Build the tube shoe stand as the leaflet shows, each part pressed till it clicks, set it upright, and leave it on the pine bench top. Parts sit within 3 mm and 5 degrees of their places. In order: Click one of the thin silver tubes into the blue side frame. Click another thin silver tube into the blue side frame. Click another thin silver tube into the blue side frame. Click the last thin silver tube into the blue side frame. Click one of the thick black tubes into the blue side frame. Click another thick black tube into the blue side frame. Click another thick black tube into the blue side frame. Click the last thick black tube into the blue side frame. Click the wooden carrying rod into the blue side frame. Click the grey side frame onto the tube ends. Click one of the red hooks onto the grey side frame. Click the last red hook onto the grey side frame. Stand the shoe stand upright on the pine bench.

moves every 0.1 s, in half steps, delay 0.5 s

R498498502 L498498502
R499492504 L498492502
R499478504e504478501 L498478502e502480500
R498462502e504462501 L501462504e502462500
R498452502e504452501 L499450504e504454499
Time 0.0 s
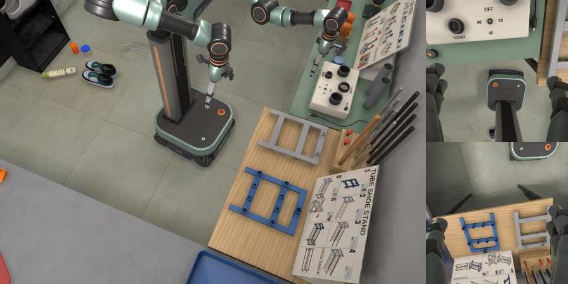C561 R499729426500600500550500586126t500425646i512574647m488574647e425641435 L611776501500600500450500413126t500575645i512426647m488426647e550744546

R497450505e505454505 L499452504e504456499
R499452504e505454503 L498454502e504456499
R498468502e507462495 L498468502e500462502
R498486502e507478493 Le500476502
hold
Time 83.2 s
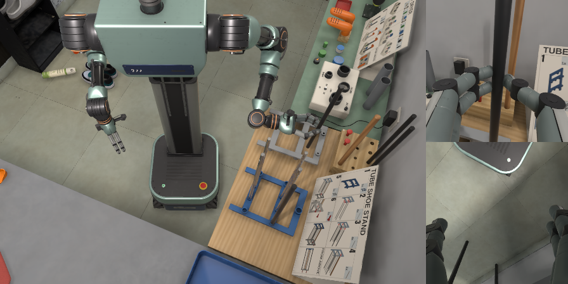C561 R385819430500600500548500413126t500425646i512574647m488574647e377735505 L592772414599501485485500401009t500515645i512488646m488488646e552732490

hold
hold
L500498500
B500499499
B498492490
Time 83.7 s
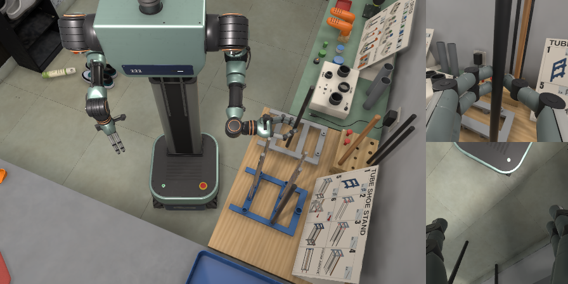C561 R384819430501600500548500413126t500425646i512574647m488574647e376735505 L573776417600500502502500400009t500515645i512488646m488488646e518747490

B494480473
B490468456
B487460444
B485457440
B486460444
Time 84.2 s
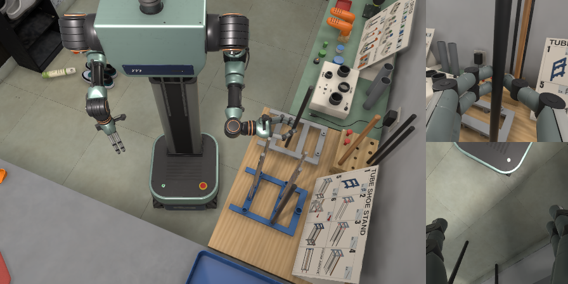C561 R384819431500600500548500412126t500425646i512574647m488574647e376735505 L572777417600500501501500400009t500515645i512488646m488488646e517748490

B490468456
B494481472
hold
hold
hold
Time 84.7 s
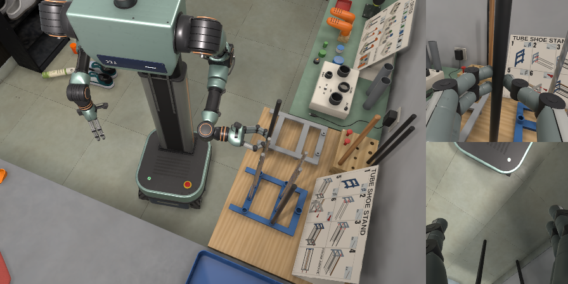C561 R360819451501600500531500405126t500425646i512574647m488574647e367735523 L542776402598500483483500401009t500515645i512488646m488488646e503748485

hold
hold
hold
hold
hold
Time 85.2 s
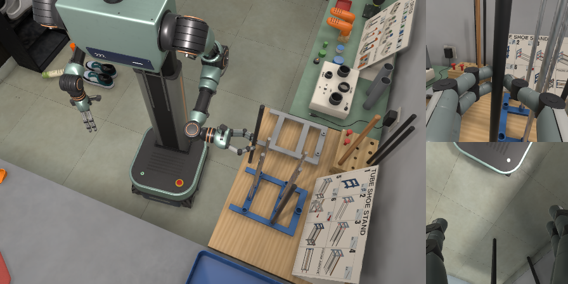C561 R354819459500600500525500403126t500425646i512574647m488574647e365735533 L532777398597500476476500403009t500515645i512488646m488488646e497748483

hold
hold
L493500481
L485502458
L478506435500498500500
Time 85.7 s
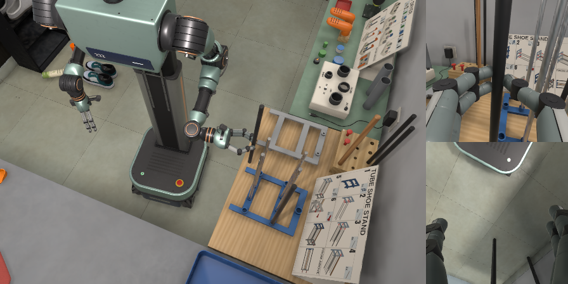C561 R353819459501600500525500403126t500425646i512574647m488574647e364735533 L532776399597500476476500403009t500515645i512488646m488488646e496748483

L473508419
L472508411t500473486i500522490m500522489
L472508407
L471508405500498500500
L471510405
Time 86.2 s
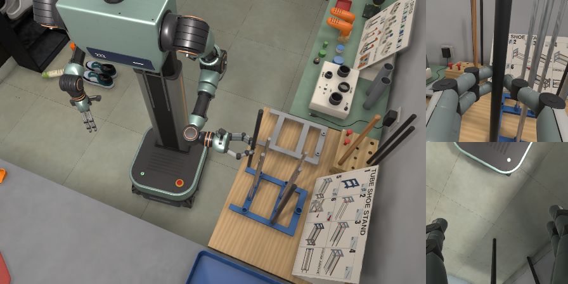C561 R353819459501600500525500403126t500425646i512574647m488574647e364735533 L530777393597500476476500403009t500515645i512488646m488488646e495750480

L472512409
L474512413500500502500
L494510434500498502500
L516510457
L531508475
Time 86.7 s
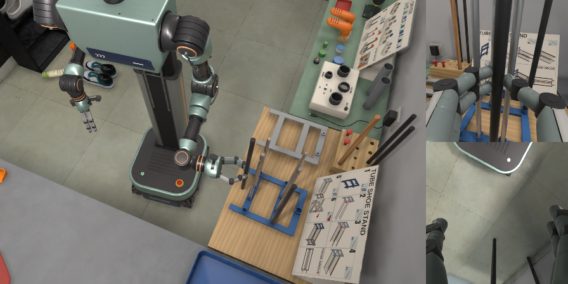C561 R353819459501600500525500403126t500425646i512574647m488574647e364735533 L522780368598499478478500402009t500515645i512488646m488488646e486760458

L533506489
L520504497
hold
hold
hold
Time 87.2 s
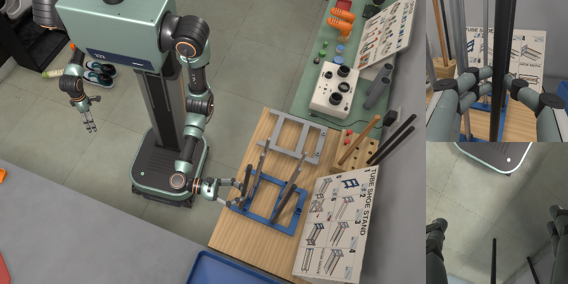C561 R353819459501600500525500403126t500425646i512574647m488574647e364735533 L521783350598500480480500402009t500515645i512488646m488488646e482762437

hold
L502498502
hold
L505498503498500500500
L505502505
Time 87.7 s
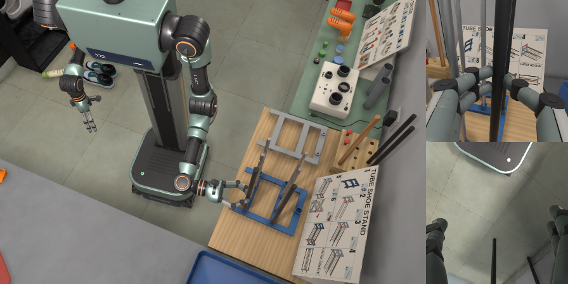C561 R353819459501600500525500403126t500425646i512574647m488574647e364735533 L524784349598500479479500402009t500515645i512488647m488488646e485762435

L503508504
L500514502
L500514500
L500512500
hold
hold
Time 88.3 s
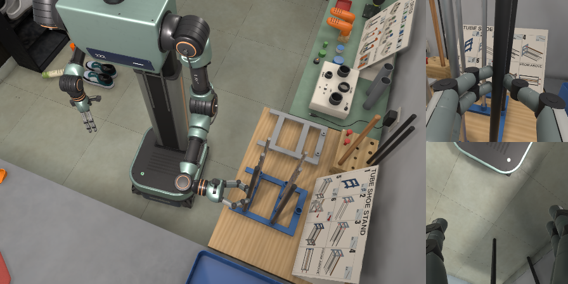C561 R353819459501600500525500403126t500425646i512574647m488574647e364735533 L525784349598500479479499402009t500515645i512488647m488488646e485761435

hold
L500498502
hold
L503500504
hold
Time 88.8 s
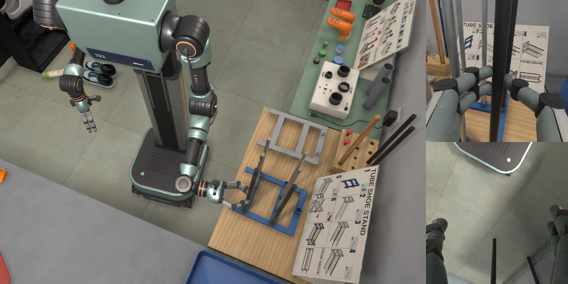C561 R353819459501600500525500403126t500425646i512574647m488574647e364735533 L525788349598500479479500402009t500515645i512488647m488488646e485761435

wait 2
L500506502
L500514502
L500516500
L500516500
L500520502500500500500
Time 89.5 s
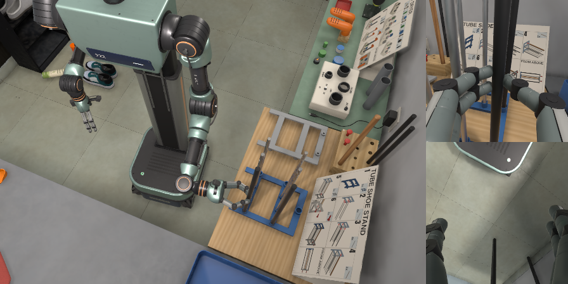C561 R353819459501600500525500403126t500425646i512574647m488574647e364735533 L525788350598500479479499402009t500515645i512488647m488488646e485761435

L501526504
hold
L503522504t500473485i500522489m500521490
L503512504
L503502504
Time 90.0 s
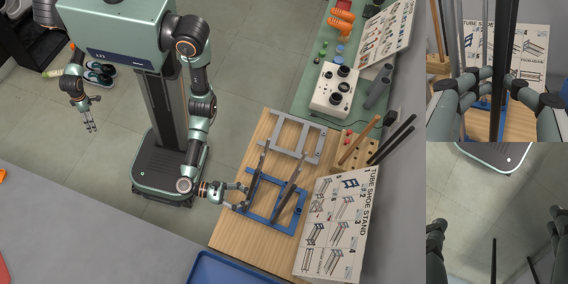C561 R353819459501600500525500403126t500425646i512574647m488574647e364734533 L525790350598499479479499402009t500515645i512488647m488488646e485761433

L503500504
hold
hold
Lt500479490i500517493m500516493
Lt500492497i500506498m500506498
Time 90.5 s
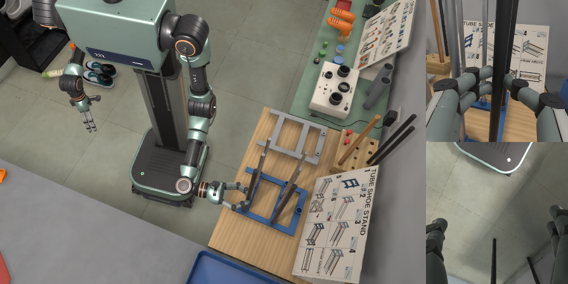C561 R353819459501600500525500403126t500425646i512574647m488574647e364735533 L525790350598499479479498402009t500515645i512489647m488488646e484761433

L502500502t500501500i500499500m500499500
L498500502t500502500i500498500m500498500
L484500504t500503500i500497500m500497500
L471502509t500503500i500496500m500496500
L464500514500506500500t500507500i500491500m500492500
L466496517500514500500t500505500
L475496524500522500500
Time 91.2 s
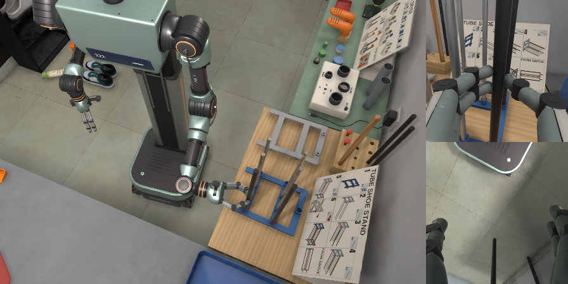C561 R353819459501600500525500403126t500425646i512574647m488574647e364735533 L525790350598500479479499402013t500517646i512487647m488487647e484761434

L486494530500528500500m500497500
L496492539500532500500
L499492547500534498500
L499490561500536498500
L499486575500534500500
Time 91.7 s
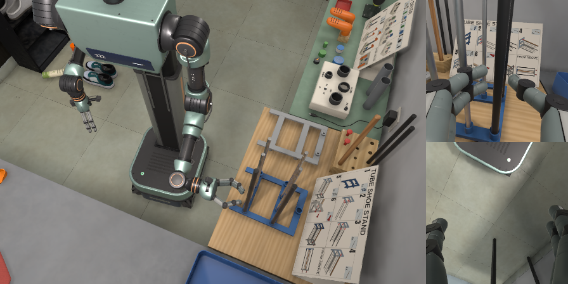C561 R353819459501600500525500403126t500425646i512574647m488574647e364735533 L517790353596500473473499404027t500524646i512479647m488479647e480762439

L501482585500534500500
L503482585500534498500
L503486574500532498500
L504490564500530500500
L503492548500522500500
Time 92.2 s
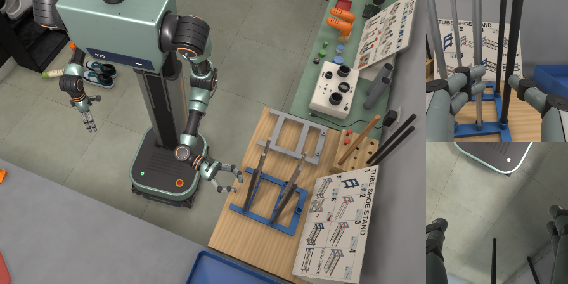C561 R353819459501600500525500403126t500425646i512574647m488574647e364735533 L516788365583500445445500417029t500524646i512477647m488477647e485758465

L503494534500514498500
L500496516
L501498504500502500500
hold
hold
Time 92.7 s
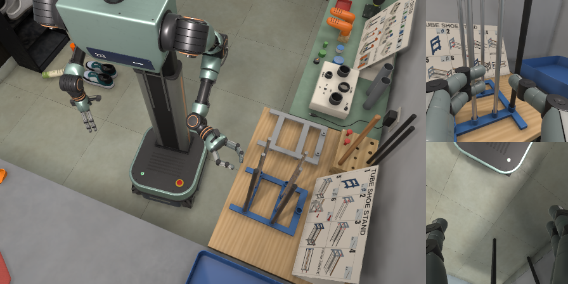C561 R353819459501600500525500403126t500425646i512574647m488574647e364735533 L516784385564501423423500436029t500524646i512477647m488477647e496741492

hold
hold
L500502498
L499502496
hold
hold
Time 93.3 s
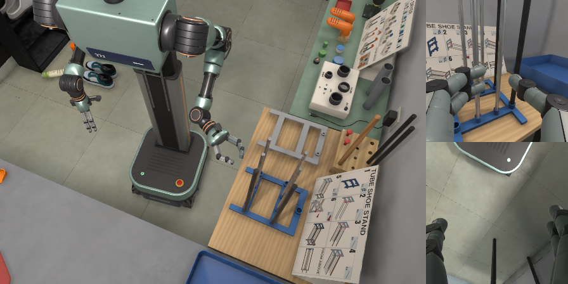C561 R353819459501600500525500403126t500425646i512574647m488574647e364735533 L516784388560500420420500440029t500524646i512477647m488477647e499736496

hold
B500501503
B501506512
B503513525
B505519538
L505504495500500500500 B506525550
L505502495 B506530558
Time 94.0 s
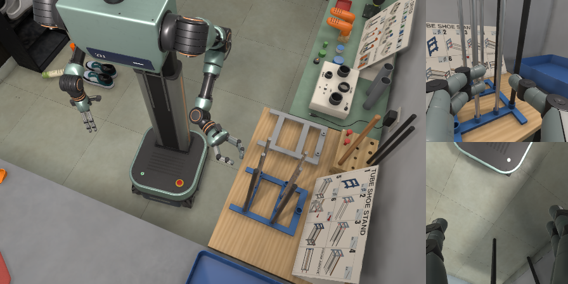C561 R353819459501600500525500403126t500425646i512574647m488574647e364735533 L516784388560500420420500440029t500524646i512477647m488477647e499737496

B507534567
B507536571
B507537575
B507537574
B507537574
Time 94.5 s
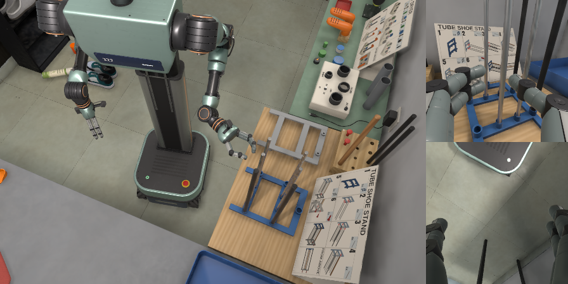C561 R362819448501600500535500406126t500425646i512574647m488574647e365735522 L531784395568500427427500432029t500524646i512477647m488477647e503737500

B507535570
B506530560
B505527553
L496498501 B504521542
B503515530
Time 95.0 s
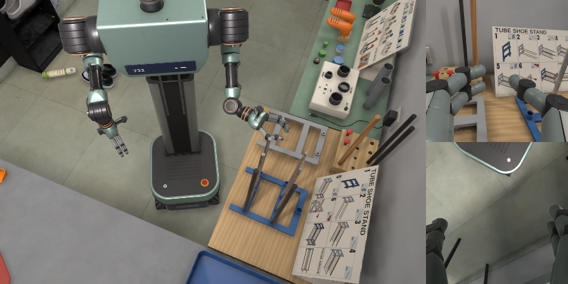C561 R390819424500600500559500419126t500425646i512574647m488574647e373735497 L567784418585500448448500415029t500524646i512477647m488477647e512737512

B502508517
hold
hold
hold
hold
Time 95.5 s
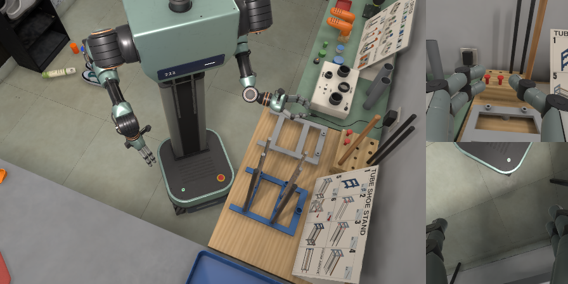C561 R417819412500600500575500434126t500425646i512574647m488574647e384735479 L591784445595500468468500405029t500524646i512477647m488477647e516737524

hold
hold
L520502487500504500500
L542504471500510500500
L564508458500518500500
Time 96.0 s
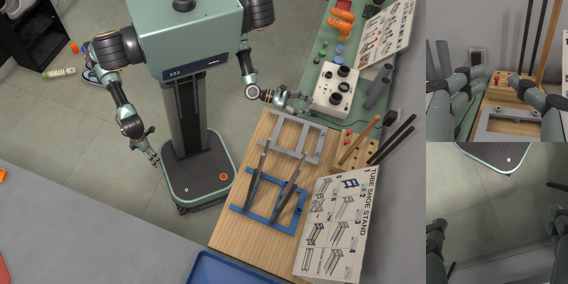C561 R420819410501600500577500436126t500425646i512574647m488574647e385735477 L593784449596500471471500404029t500524646i512477647m488477647e516737526

L579512449500526500500
L589514444500530502500
L590512444500530502500
L589512444500532500500
L586512442500532500500
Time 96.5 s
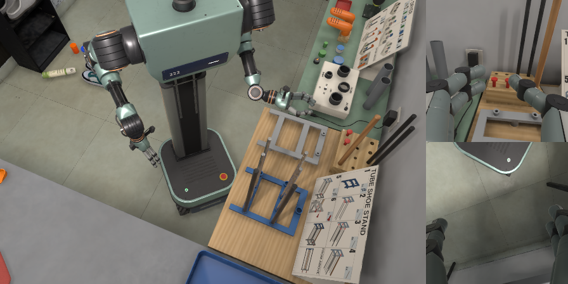C561 R420819410501600500577500436126t500425646i512574647m488574647e385735477 L597784446594500467467500406029t500524646i512477647m488477647e522738526

L588510442502530502500
L588510442502526502500
L588512442500524500500
L584512443500520500500
L576508444500514502500
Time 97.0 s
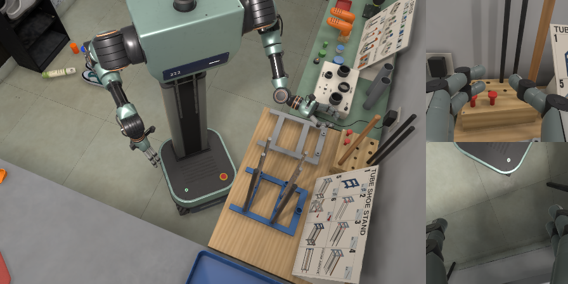C561 R420819410501600500577500436126t500425646i512574647m488574647e385735477 L621788431582499443443500418029t500524646i512477647m488477647e553738522

L563504446
L545502453
L532500461502500500500
L525498466
L520498471
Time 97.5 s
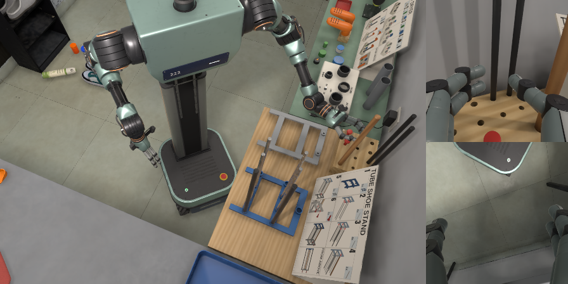C561 R420819410500600500577500436126t500425646i512574647m488574647e385735477 L645791414565499424424500435029t500524646i512477647m488477647e571740507

L511498482
L503498495
hold
hold
hold
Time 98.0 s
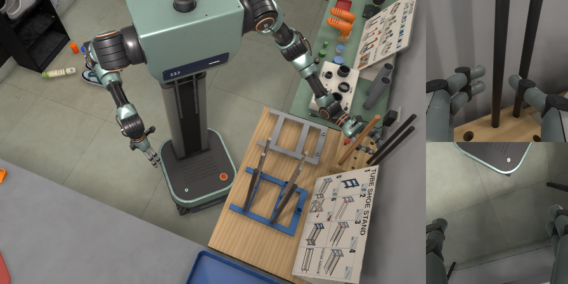C561 R420819410500600500577500436126t500425646i512574647m488574647e385735477 L657792402563500422422500437029t500524646i512477647m488477647e575745493

hold
L498496500
L496496501
hold
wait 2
L498498498t500495500i500506500m500505500
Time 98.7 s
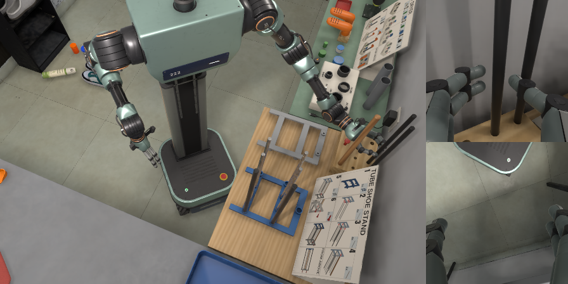C561 R420819410500600500577500436126t500425646i512574647m488574647e385735477 L659792400563500423423500437029t500524646i512477647m488477647e575746490

L497498496
Lt500495500i500506500m500505500
Lt500495500i500506500m500505500
Lt500495500i500506500m500505500
Lt500495500i500506500m500505500
Lt500499500i500502500m500505500
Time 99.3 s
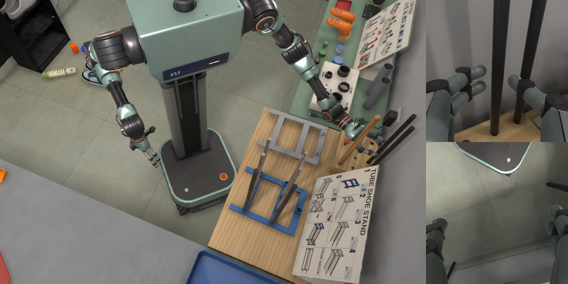C561 R420819410500600500577500436126t500425646i512574647m488574647e385735477 L659792400563500423423500437025t500522646i512480647m488479647e575745490

Lt500498500i500503499m500501500
Lt500488495i500510496m500508497
L500494500t500477489i500518492m500515493
L500474500t500471483i500523488m500521489
L498448500t500473485
L498426502t500473485i500523489m500521490
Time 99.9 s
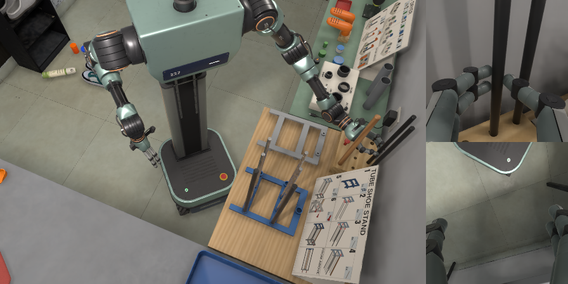C561 R420819410500600500577500436126t500425646i512574647m488574647e385735477 L658792400563500423423500437013t500516646i512486648m488486647e575746490

L493416505
L469432523500504500500
L444460543498508500500
L420480547498512498500
L403488539498514498500
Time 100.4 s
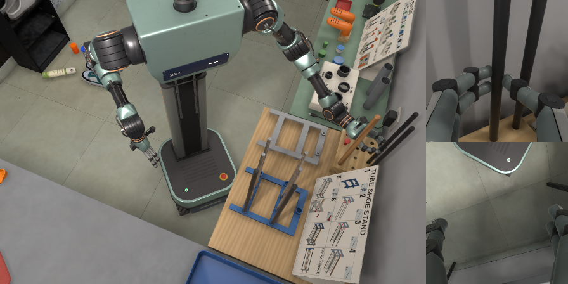C561 R420819410500600500577500436126t500425646i512574647m488574647e385735477 L659787400563500423423500437009t500514645i512488647m488487646e577743494

L394494522500514500500
L390500507500512500500
L392506492498510498500
L394510482498510498500
L394514472500510500500
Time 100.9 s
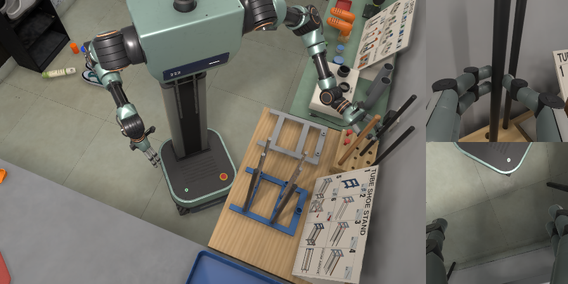C561 R420819410500600500577500436126t500425646i512574647m488574647e385735477 L648773407559501419419500441009t500514645i512488647m488487646e585725511

L397518463500508500500
L401520459500508500500
L400520455
L399520451500504500500
L397518449
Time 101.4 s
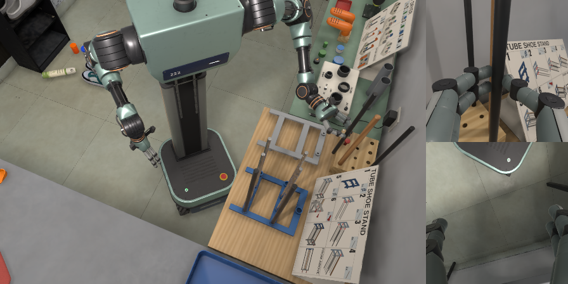C561 R420819410500600500577500436126t500425646i512574647m488574647e385735477 L619774408551500414414500449009t500514645i512488647m488487646e575726520

L399514451500502500500
L406512452500500500500
L425510449500498500500
L453508446500498500500
L486510451
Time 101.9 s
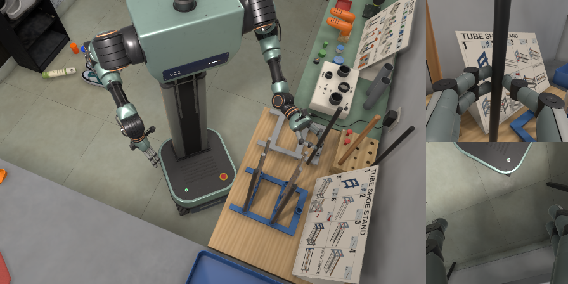C561 R420819410500600500577500436126t500425646i512574647m488574647e385735477 L592780398547500412412500453009t500514645i512488647m488487646e545744518

L510510460
L513506478500502502500
hold
L500500500
hold
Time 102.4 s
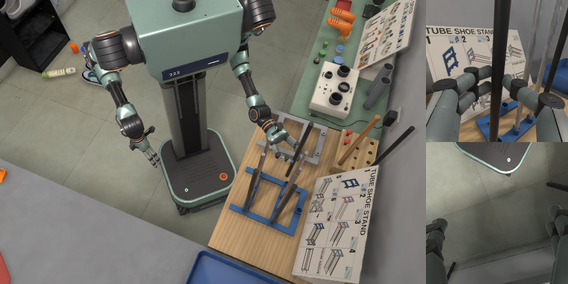C561 R420819410501600500577500436126t500425646i512574647m488574647e385735477 L570783383549499413413501451009t500514645i512488647m488487646e515753502

hold
hold
L502500500
L502502500
hold
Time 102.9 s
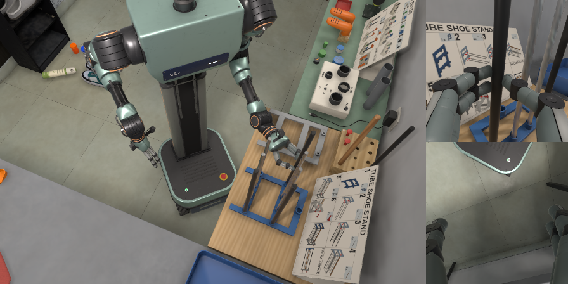C561 R420819410500600500577500436126t500425646i512574647m488574647e385735477 L572784379548500412412500452009t500514645i512488647m488487646e517755499

hold
hold
L502498498
L501500496500500502500
L502506498
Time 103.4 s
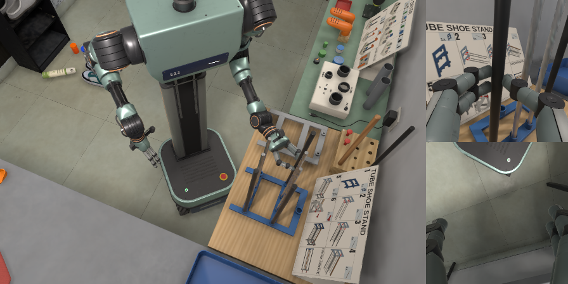C561 R420819410501600500577500436126t500425646i512574647m488574647e385735477 L572784379548500412412500452009t500514645i512488647m488487646e517755499

L500512500
L500514500
L500514500
hold
L500502500
hold
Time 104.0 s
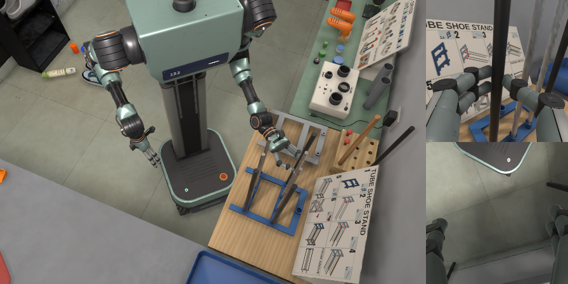C561 R420819410501600500577500436126t500425646i512574647m488574647e385735477 L572785379548501412412499452009t500514645i512488647m488487646e517755499

hold
L500508500
L500514500
L500516500
L500518500
L500518500
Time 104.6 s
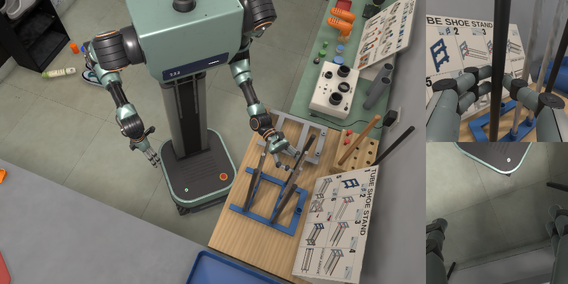C561 R420819410501600500577500436126t500425646i512574647m488574647e385735477 L572788379548500412412499452009t500514645i512488647m488487646e518756498

L500524502
L500524502
L500520502
L500510500
L500500500
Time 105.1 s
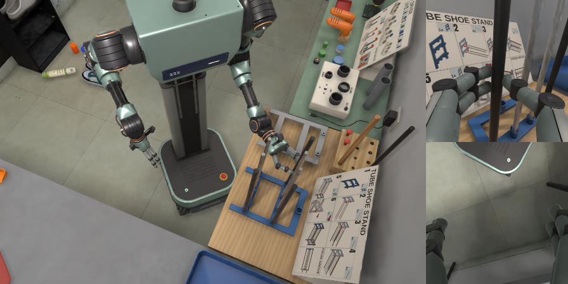C561 R420819410501600500577500436126t500425646i512574647m488574647e385735477 L572790379548499412412499452009t500514645i512488647m488487646e518756497

L500500500
L500500500
hold
hold
Lt500486494i500512496m500511496
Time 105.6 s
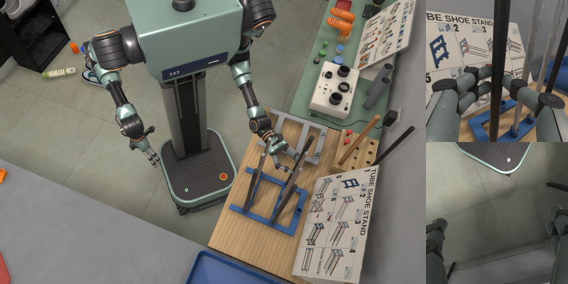C561 R420819410501600500577500436126t500425646i512574647m488574647e385735477 L572791379548499412412499452009t500514645i512488647m488487646e518756496

L500498500t500501500i500501500m500501500
Lt500502500i500499500m500499500
L500498502t500502500i500497500m500497500
L492500515t500503499i500496499m500496499
L486500530t500507500i500491500m500492500
L497500545500502500500i500493500
L518498552500504500500
L552498551500506500500
L582500548500506500500
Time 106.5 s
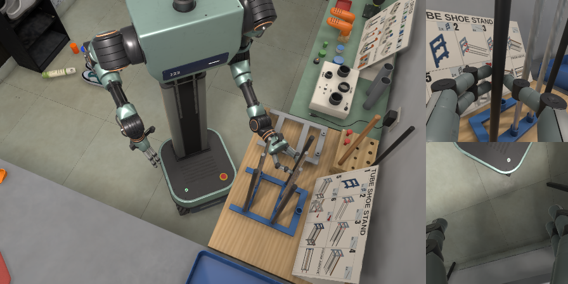C561 R420819410501600500577500436126t500425646i512574647m488574647e385735477 L572791379548501412412499452014t500517645i512486647m488485647e518756497

L598500544500504500500
L601502541500502500500
L599502539
L599500537
L600498535
